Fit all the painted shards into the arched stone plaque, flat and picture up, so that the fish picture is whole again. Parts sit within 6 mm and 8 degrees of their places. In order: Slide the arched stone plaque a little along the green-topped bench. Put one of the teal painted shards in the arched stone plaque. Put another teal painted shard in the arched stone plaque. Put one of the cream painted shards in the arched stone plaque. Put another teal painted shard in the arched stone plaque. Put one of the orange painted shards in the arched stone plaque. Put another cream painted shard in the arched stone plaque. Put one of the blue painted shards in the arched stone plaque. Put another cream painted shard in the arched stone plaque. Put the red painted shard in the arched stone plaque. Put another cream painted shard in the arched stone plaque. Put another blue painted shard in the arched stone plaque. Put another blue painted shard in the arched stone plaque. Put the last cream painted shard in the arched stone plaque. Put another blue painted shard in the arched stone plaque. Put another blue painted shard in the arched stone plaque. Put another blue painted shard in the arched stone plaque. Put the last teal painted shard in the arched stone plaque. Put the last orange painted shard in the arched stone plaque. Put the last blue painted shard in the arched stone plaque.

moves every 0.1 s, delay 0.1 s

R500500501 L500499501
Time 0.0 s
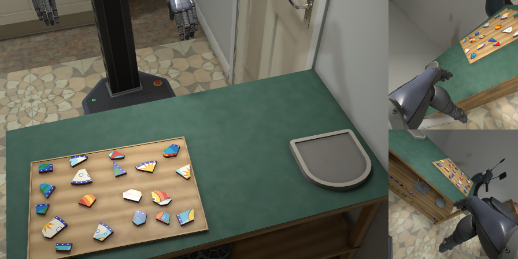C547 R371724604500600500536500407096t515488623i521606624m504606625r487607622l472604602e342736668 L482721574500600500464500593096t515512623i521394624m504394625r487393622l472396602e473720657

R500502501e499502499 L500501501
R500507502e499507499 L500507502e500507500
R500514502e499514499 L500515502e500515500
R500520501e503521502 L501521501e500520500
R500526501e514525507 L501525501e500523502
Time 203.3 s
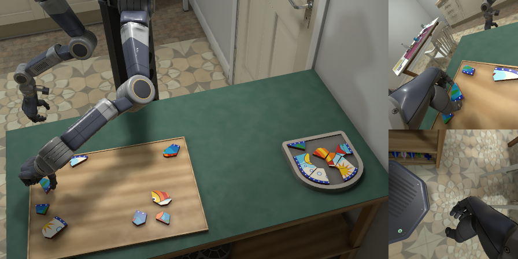C547 R330857611527583550460556428031t515523624i521570625m504570625r488570622l472573609e391762608 L384774457500600500590500457026t515483624i515427625m506456565r490460558l479461553e454728502

L542493508500477500500m500499498r500499499l500499499
L552497510500472500500
L556498511501469500500
L557499511501468500500t501489498r499499499l500499499
L558499511500468500500e535523546
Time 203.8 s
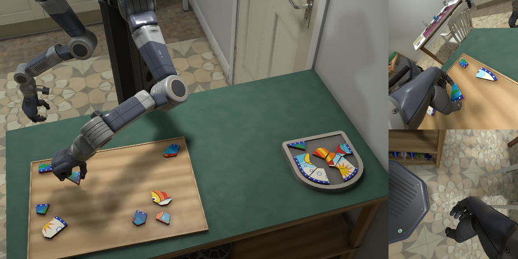C547 R331856611527583550460556428031t515523624i521570625m504570625r488570622l472573609e391762608 L408771461500600500600500500027t514482624i515426625m506455563r490459557l478459551e479740516

L558499511500468500500e528521547
L558499511500468499500e519520547
L558499511501467499500e510519545
L558499511501467499500e504517543
L558500511501468499500e499515540
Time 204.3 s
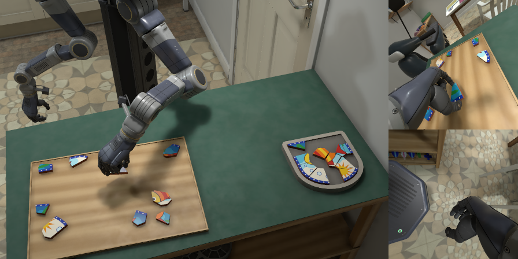C547 R331856611527583550460556428031t515523624i521570625m504570625r488570622l472573609e391762608 L439771467500600500582500558027t514483624i515427625m506455563r490458556l478458551e492752542

L559500511500468499500e493515535
L559499510500468499500e479519527
L559499510500468500500e467521516
L558500511501468500500e464518507
L558501511501467499500e470512501
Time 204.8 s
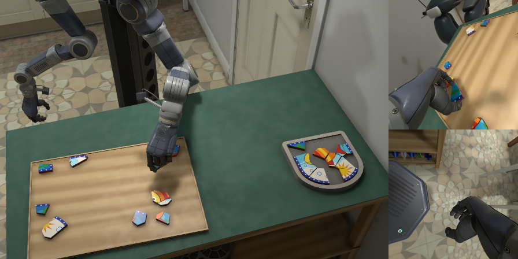C547 R331856611527583550460556428031t515523624i521570625m504570625r488570622l472573609e391762608 L471771472499600499533501594027t514483624i515427625m506455563r490458556l478458551e483762560

L558501511501467499500e484506500
L559500511501468499500e493502498
L560499511501468499500e498500495
L558499510501468499500
L558500510500468499500
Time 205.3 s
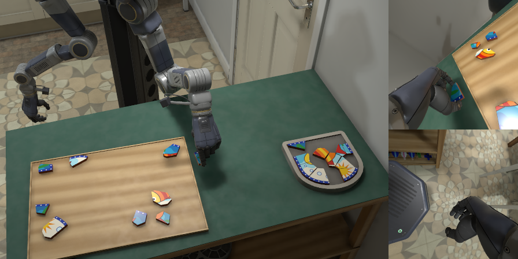C547 R331856611527583550460556428031t515523624i521570625m504570625r488570622l472573609e391762608 L503771478499600500472500596027t514483624i515427625m506455563r490458556l478458551e475766560

L558500510500468500500
L558499510500467500500
L558499510500467499500
L558499510500468499500
L558499509501468499500e524484486
